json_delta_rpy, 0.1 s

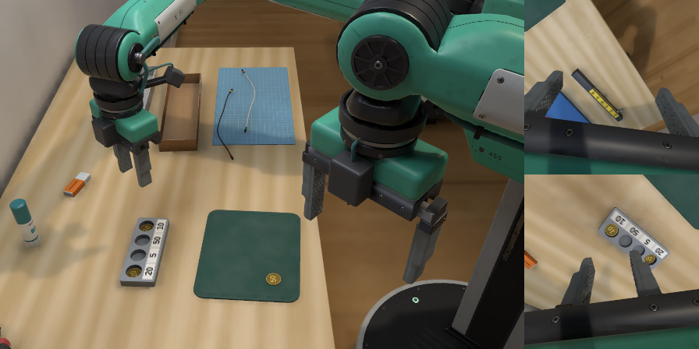R 570 -480 140, -1 0 -100, 0 100 0, 42. L 575 -55 305, 0 0 -100, 0 100 0, 110. Camera 905 127 688, -55 -53 -64, -69 72 0

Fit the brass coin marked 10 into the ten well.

{"right": {"position": {"x": 0.3, "y": -0.3, "z": 0.6}}}
